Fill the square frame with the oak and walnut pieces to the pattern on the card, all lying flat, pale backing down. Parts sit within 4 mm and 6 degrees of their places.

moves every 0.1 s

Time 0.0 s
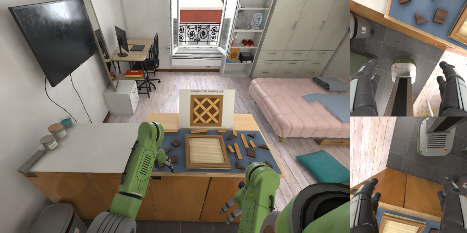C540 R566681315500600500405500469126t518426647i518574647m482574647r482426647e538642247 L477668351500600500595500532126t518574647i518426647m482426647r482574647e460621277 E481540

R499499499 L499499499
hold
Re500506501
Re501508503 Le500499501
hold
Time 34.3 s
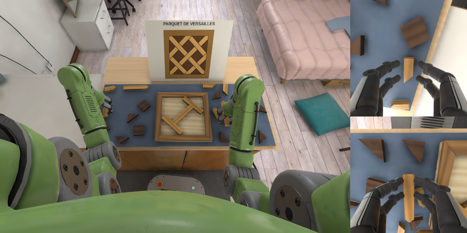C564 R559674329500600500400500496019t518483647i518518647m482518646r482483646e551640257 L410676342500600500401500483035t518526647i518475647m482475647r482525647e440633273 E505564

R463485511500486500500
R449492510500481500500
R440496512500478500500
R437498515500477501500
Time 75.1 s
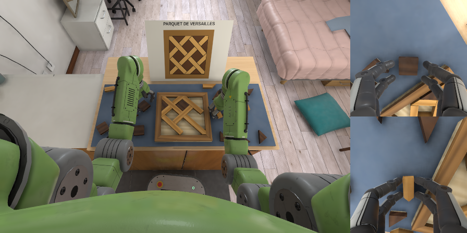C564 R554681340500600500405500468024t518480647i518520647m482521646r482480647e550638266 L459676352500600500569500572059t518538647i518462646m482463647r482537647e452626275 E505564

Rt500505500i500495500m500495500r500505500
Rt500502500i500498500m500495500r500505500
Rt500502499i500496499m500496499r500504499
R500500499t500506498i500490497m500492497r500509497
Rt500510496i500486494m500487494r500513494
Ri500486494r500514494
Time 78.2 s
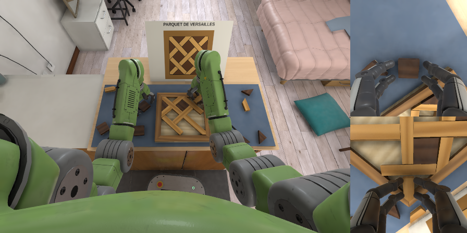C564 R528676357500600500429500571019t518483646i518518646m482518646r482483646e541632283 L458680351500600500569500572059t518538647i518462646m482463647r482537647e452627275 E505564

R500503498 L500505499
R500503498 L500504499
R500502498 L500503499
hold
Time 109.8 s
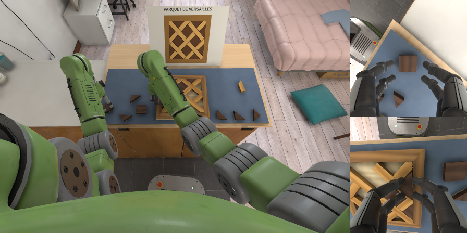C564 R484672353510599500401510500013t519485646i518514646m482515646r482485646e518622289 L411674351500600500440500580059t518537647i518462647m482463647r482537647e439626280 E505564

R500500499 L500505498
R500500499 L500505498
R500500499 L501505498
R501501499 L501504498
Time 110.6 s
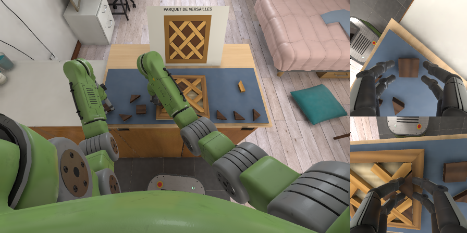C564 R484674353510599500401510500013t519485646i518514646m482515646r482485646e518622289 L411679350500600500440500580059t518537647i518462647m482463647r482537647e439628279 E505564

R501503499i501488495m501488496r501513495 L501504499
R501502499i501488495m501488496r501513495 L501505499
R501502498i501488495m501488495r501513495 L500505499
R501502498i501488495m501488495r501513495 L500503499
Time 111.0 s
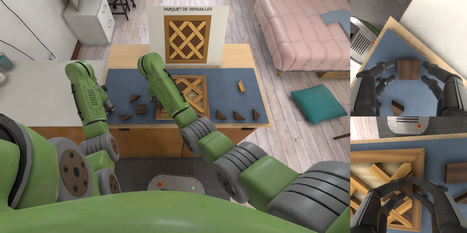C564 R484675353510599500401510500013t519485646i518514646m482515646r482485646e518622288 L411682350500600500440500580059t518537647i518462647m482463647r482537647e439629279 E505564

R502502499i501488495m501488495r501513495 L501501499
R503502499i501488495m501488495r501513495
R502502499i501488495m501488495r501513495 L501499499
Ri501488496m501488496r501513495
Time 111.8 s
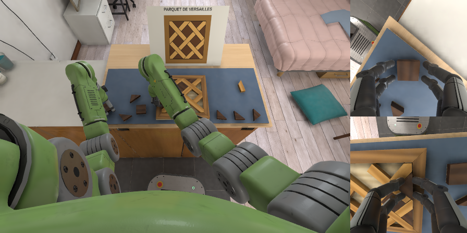C564 R484677353510599500401510500013t518485646i518514647m482515646r482486646e519623288 L411682350500600500440500580059t518537647i518462647m482463647r482537647e439629279 E505564

Ri502487495m502488495r502513495
Ri502487495m502488495r502513495
R501499498i502487495m502488495r502513495 L501499498
Ri502487495m502488495r502513495
Ri502487495m502488495r502513495
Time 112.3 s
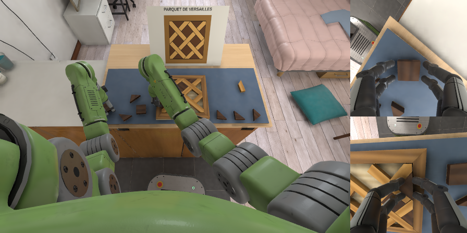C564 R484677353510599500401510500013t518485646i518514647m482515646r482486646e519623288 L411682350500600500440500580059t518537647i518462647m482463647r482537647e439629278 E505564

Ri502487495m502488495r502513495
Ri502487495m502488495r502513495
Rt500507497i501489496m501490496r501510496 Lt500498500i500503500m500502500r500498500
Rt500503499i500496499m500496499r500504499 Lt500495500i500505500m500505500r500495500
R501498499t500499500i500501500m500501500r500499500 Lt500495500i500505500
R501497499t500499500i500501500m500501500r500499500 Lt500495500i500506500m500505500r500495500
R501497499t500498500i500502500m500502500r500498500 Lt500495500i500506500m500505500r500495500
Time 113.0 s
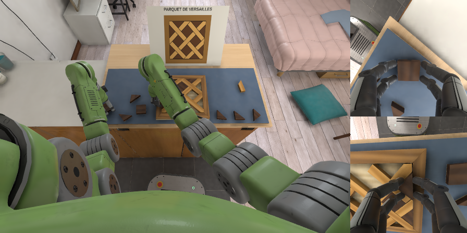C564 R484676353510599500401510500016t519484646i518516647m482517646r482484647e519623288 L411682350500600500440500580049t518532647i518467647m482467647r482533647e439629278 E505564

R501496498t500498500i500502500m500502500r500498500 Lt500495500i500506500m500505500r500495500
R501494498t500495500i500506500m500505500r500495500 Lt500499500i500502500m500501500r500499500
R507491498500499500500t500493500i500507500m500506500r500493500 Lt500496499i500507498m500506499r500494499
R515490497500497500500t500495500m500504500 L501498499t500492497i500513496m500511497r500489497
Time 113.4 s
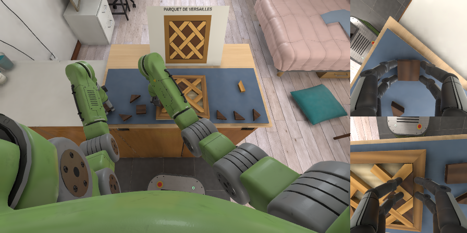C564 R485674353510599500401510500026t519479647i518521647m482521646r482480647e519623288 L411682350500600500440500580046t518531647i518469647m482469647r482531647e440629278 E505564

R525492495499494501500 L501491499t500489497i500516496m500515496r500485496
R533497493499492501500m500501500 L502483499i500515496
R540499492499491501500 L510478500m500513497
R543500491499490500500 L521477502500499500500
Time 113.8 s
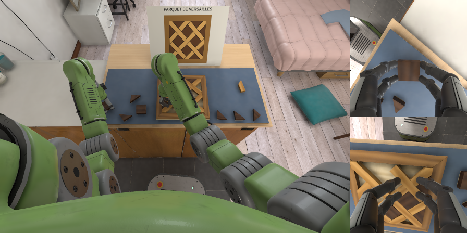C564 R498672351509600501401509489032t519476647i518524647m482523646r482476647e527627283 L413676350500600500440500580044t518530646i518470647m482470646r482530646e440628279 E505564

R544500491499490500500 L535483505500498500500
R544500492499490501500 L547491506500498500500
R543500492499490501500 L556496508500498500500
R543500492499490501500 L561498509500498500500
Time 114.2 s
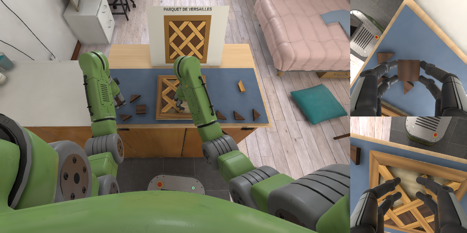C564 R516672347507600501404507474032t519476647i518524647m482524646r482476647e536631277 L431672353500600500438499579044t518530646i518470647m482470646r482530646e445627279 E505564

R544500491499490500500 L562500509500498500500
R544499492499490500500 L562499509500497499500
R543500492499490501500 L563499509500497499500
R543500492499490501500 L562499508500498499500
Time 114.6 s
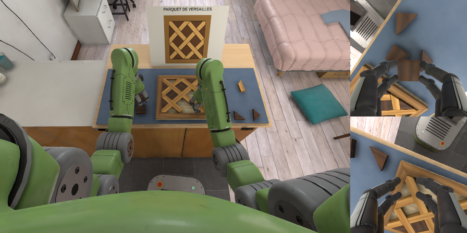C564 R534672344505600501409505460032t519476647i518524647m482524646r482476647e543633271 L457672357499600500435499576044t518530646i518470647m482470646r482530646e453627282 E505564

R543500491499490501500 L562500508500498499500
R543499491500490501500 L562499509501498499500
R543500492500490500500 L562499509501498499500
R543500492499490500500 L562499509501498499500
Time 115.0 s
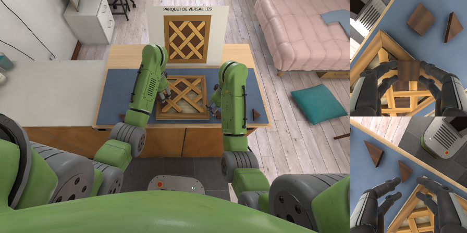C564 R552673341503600501415503447032t519476647i518524647m482524646r482476647e549633267 L483672361499600500433499574044t518530646i518470647m482470646r482530646e462626289 E505564

R543499492499490501500 L562499509500497499500
R542500491500491501500 L561499509
R539503492500491501500 L557499509501498499500
R535507493500492501500 L550499508501498499500
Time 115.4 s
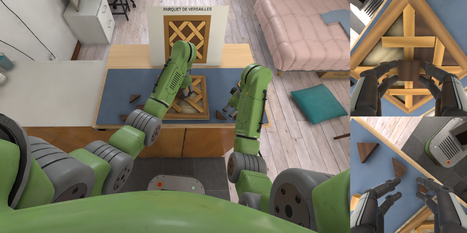C564 R569673337500600500424500435032t519476647i518524647m482524646r482476647e554633265 L509672365499600499431500572044t518530646i518470647m482470646r482530646e474621297 E505564

R527508495500494500500 L539502506501498499500
R518509496500496499500 L526505504
R508506497 L512504501
R502501498500499500500 L503501500
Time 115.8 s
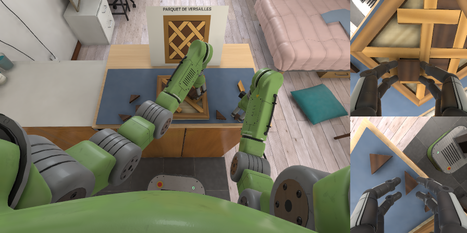C564 R578677336500600500428500430032t519476647i518524647m482524646r482476647e555633264 L521674366499600500429499571044t518530646i518470647m482470646r482530646e481617301 E505564

hold
hold
hold
hold
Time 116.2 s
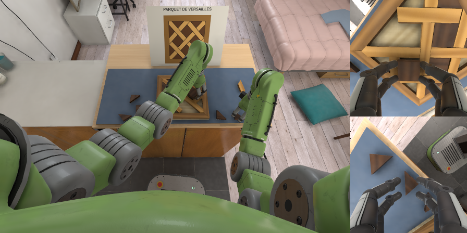C564 R578677336499600500429500430032t519476647i518524647m482524646r482476647e556633264 L522674367499600500429499571044t518530646i518470647m482470646r482530646e481617301 E505564

R498499500 L498500500
L496500500
hold
R498499499
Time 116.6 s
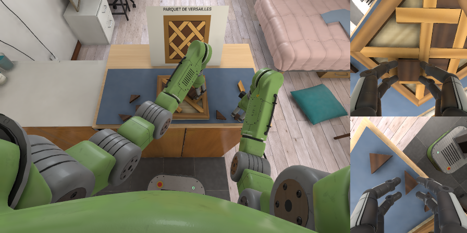C564 R578677336499600500429500430032t519476647i518524647m482524646r482476647e556633264 L521674367499600500429500571044t518530646i518470647m482470646r482530646e481617301 E505564

hold
hold
R499500499
R499502499 L499500499
R499504499 L499501498
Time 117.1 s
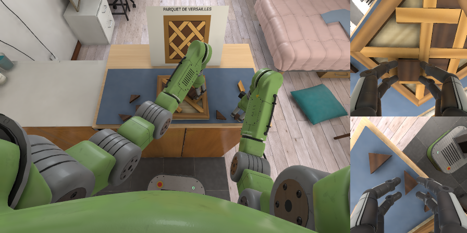C564 R578677336499600500429500430032t519476647i518524647m482524646r482476647e556633264 L521674367499600500429499571044t518530646i518470647m482470646r482530646e481617301 E505564

R499505499 L499501498
R499505499 L499501498
R499505499 L499501499
R500505499 L499502499
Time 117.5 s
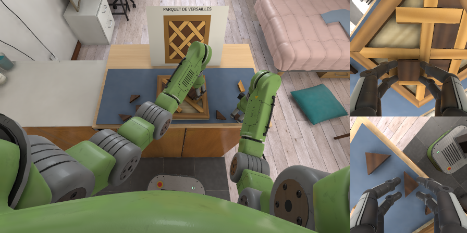C564 R578680336499600500429500430032t519476647i518524647m482524646r482476647e556634264 L521675366499600500429499571044t518530646i518470647m482470646r482530646e481618300 E505564

R500505499 L499502499
R499504499 L499502499
R499503499
hold
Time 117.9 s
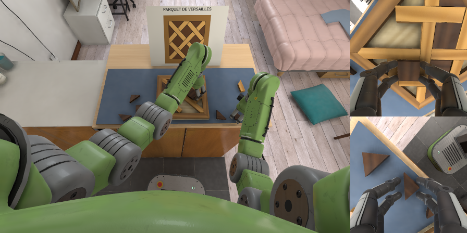C564 R578682336499600500429500430032t519476647i518524647m482524646r482476647e556635264 L521676366499600500429500571044t518530646i518470647m482470646r482530646e481618300 E505564

R499499499 L499499499
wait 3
Rt500504500i500494499m500496500r500505500 Lt500494498i500509498m500508498r500492498
Rt500505500 L499498499t500499500i500502500m500501500r500499500
Rt500505500i500494499m500496500r500505500 Lt500501500i500499500m500499500r500501500
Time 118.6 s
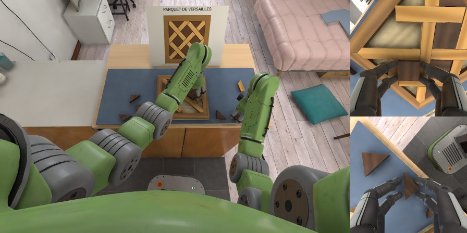C564 R578682336499600500429500430025t519480647i518520647m482521646r482479647e556635264 L521676366499600500429500571045t518531646i518470647m482469646r482531646e481618300 E505564

Rt500505500i500495500m500496500r500505500 L499497499t500501500i500499500m500499500r500501500
Rt500505500i500496500m500496500r500505500 L499495499t500502500i500498500m500498500r500502500
Rt500505500i500496500m500496500r500505500 L497493499t500502500i500498500m500498500r500502500
Rt499500500i500499500m500496500r500505500 L489492495500503499500t500504500i500495500m500496500r500504500
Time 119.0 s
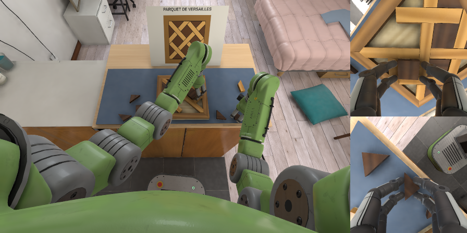C564 R578682336499600500429500430016t519485647i518517647m482518647r482484647e556635264 L521674367499600500429499571050t518533647i518467647m482467647r482533647e481618300 E505564

R499498499t500502499i500497499m500497499r500504499 L477492491500507499500m500496500
R499491499t500505498i500491497m500492497r500508497 L462495486500511500500i500497500
R497483500t500510496i500487495m500488495r500512494 L450498482500515501500
R488478503500504500500i500486495m500487495r500513494 L441500478499517501500
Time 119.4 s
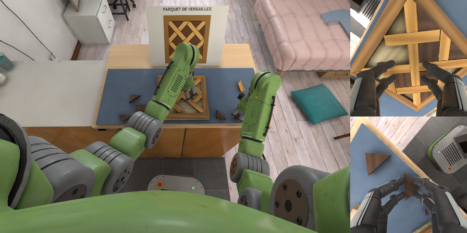C564 R578679336499600500429500430014t518485646i518515646m482516646r482486646e556634264 L506672362500600501441499581057t518536646i518464647m482464646r482536647e472624293 E505564

R477477507500511501500i500487495r500512495 L437500477499519501500
R463483513500518502500 L435500477499520501500
R452490518499524503500 L436500477499520501500
R443496521498528504500 L436501476499519501500
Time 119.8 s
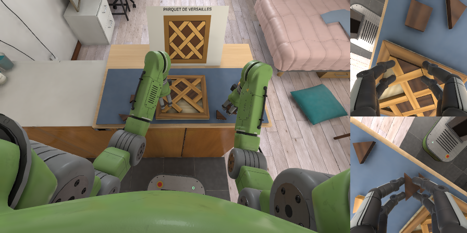C564 R564672342497600500414498449013t518486646i518515646m482516646r482486646e553632269 L480672353501600501465499594057t518536646i518464647m482464646r482536647e459629280 E505564

R440498522499529504500 L436501477499519501500
R443499521499528504500 L436500477499520501500
R449500518499525504500 L436501477499520501500
R461503513499520504500 L441504478499518501500
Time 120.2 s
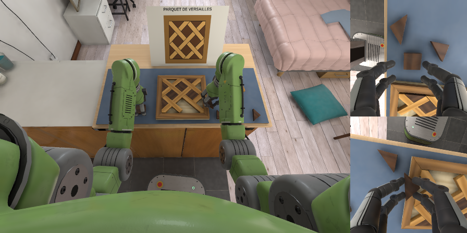C564 R540672351492600500401493487013t518486646i518515646m482516646r482486646e547632277 L454673343501600501493499600057t518536646i518464647m482464646r482536647e451629268 E505564

R474505509499513503500 L448507482500516501500
R487504504500507502500 L460509485500512501500
L473510488499508501500
L487507493
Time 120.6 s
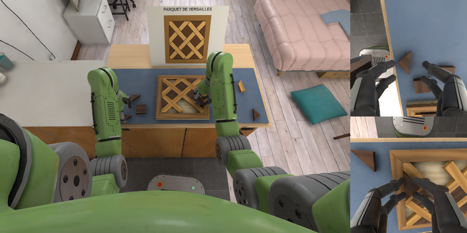C564 R533674353490600500400490500013t518486646i518515646m482516646r482486646e545633280 L436676337501600500511500599057t518536646i518464647m482464646r482536647e448629262 E505564

R501499499 L496502497500502501500
hold
hold
hold
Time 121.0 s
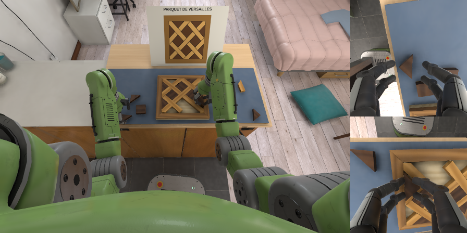C564 R533674354490599500401490500013t518486646i518515646m482516646r482486646e545633279 L435677337500600500513500599057t518536646i518464647m482464646r482536647e448629262 E505564

hold
R501500499
L501499499
hold
R501499499
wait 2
R501500498 L501500499t500495500i500506500m500506500r500494500
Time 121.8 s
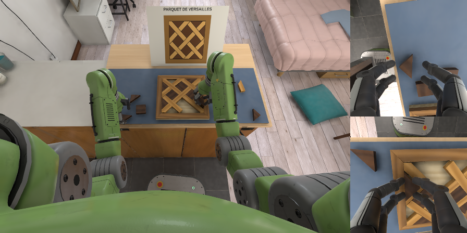C564 R533674354490599500401490500013t518486646i518515646m482516646r482486646e545633279 L435677337500600500513500599057t518536646i518464647m482464646r482536647e448629262 E505564

R501502498r499510496 Lt500489500i500511500m500511500r500489500
R501504498 L500501499t500491500i500508500m500508500r500492500
R501504499 L500503499t500496499i500507499m500506499r500494499
R500503499 L500505499t500499500i500502500m500502500r500498500
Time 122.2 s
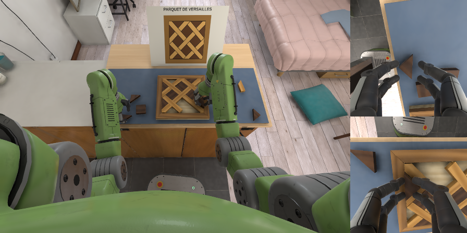C564 R533675353490599500401490500013t518486646i518515646m482516646r482486646e546633279 L435678337500600500513500599038t518527646i518473647m482472646r482527646e448630262 E505564

R499502499 L500506499t500499500i500502500m500502500r500498500
L500505499t500495500i500507499m500506499r500494499
R500500499 L501505499t500497500i500502500m500503500r500498500
R500501499 L501505499t500497499i500505499m500505499r500495499
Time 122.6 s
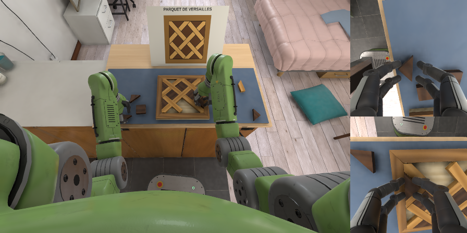C564 R533676353490599500401490500013t518486646i518515646m482516646r482486646e546633279 L435680337500600500513500599030t518524646i518477646m482477646r482523646e448630261 E505564

R500502499 L500505499t500500501i500499501m500499501r500501501
R500501499 L500504499
Lt500501501
Li500499500
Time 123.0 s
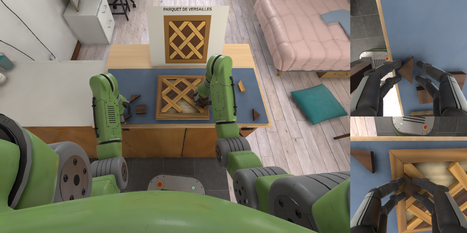C564 R533677353490599500401490500013t518486646i518515646m482516646r482486646e545634279 L435682337500600500513500599031t518524647i518476647m482476647r482524647e448631261 E505564

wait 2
Rt500504498i500493497m500494498r500505498 Lt500494500i500506500m500505500r500495500
R500498499t500501500i500499500m500499500r500501500
Rt500499500i500501500m500501500r500499500 Lt500494500m500505500r500494500
R500498499t500499500i500502500m500502500r500499500 Lt500494500i500506500m500505500r500494500
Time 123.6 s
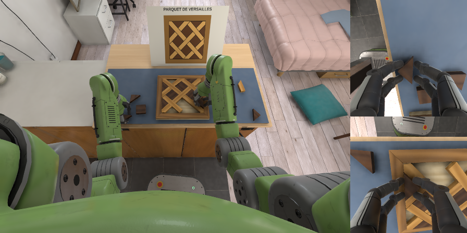C564 R533676353490599500401490500016t518484647i518516647m482517646r482484646e545634279 L435682337500600500513500599020t518517647i518482647m482481647r482519647e448631261 E505564

R501496499t500498500i500502500m500502500r500498500 Lt500494500i500506500m500505500r500495500
R502493500t500497500i500503500m500503500r500497500 Lt500494500i500506500m500505500r500494500
R507491502t500492500i500509500m500509500r500492500 Lt500497499i500504499m500503499r500497499
R512491505500499499500i500507500m500507500 L500498499t500494497i500509496m500508497r500492497
